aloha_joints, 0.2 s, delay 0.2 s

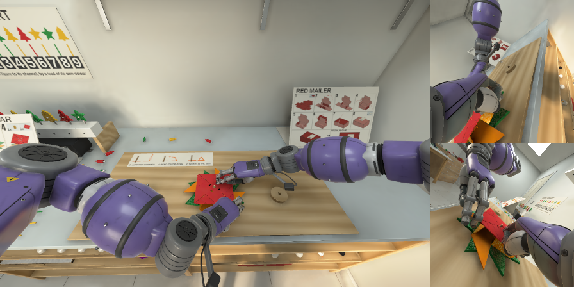R joints 111 43 -122 87 -5 33 65, 491 -69 32, 8 37 -93, -1 93 37, 16, tips 25 79 95, 23 110 123, 6 110 124, -10 41 66. L joints 101 30 -120 134 -2 -67 84, 357 -40 39, 25 -10 -96, -66 71 -25, 13, tips 27 -78 96, 23 -106 124, 7 -106 126, -10 -40 66. Torso joints 423. Base. Head 0 41. Camera 173 0 513, 76 0 -65, 0 -100 0
[1.770, 0.519, -2.094, 2.338, -0.029, -1.166, 1.466, 0.13, 0.027, -0.078, 0.096, 0.023, -0.106, 0.124, 0.007, -0.106, 0.126, -0.010, -0.040, 0.066, 1.939, 0.745, -2.136, 1.518, -0.093, 0.574, 1.130, 0.17, 0.025, 0.079, 0.095, 0.023, 0.110, 0.123, 0.006, 0.110, 0.124, -0.010, 0.041, 0.066, 0.423, 0.000, 0.000, 0.000, 0.001, 0.712]

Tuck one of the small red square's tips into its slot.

[1.825, 0.569, -2.098, 2.353, 0.003, -1.113, 1.462, 0.13, 0.027, -0.078, 0.096, 0.024, -0.106, 0.124, 0.007, -0.106, 0.126, -0.010, -0.040, 0.065, 1.947, 0.729, -2.158, 1.515, -0.106, 0.557, 1.145, 0.01, 0.027, 0.079, 0.096, 0.024, 0.105, 0.124, 0.007, 0.104, 0.126, -0.010, 0.041, 0.066, 0.423, 0.000, 0.000, 0.000, 0.001, 0.712]
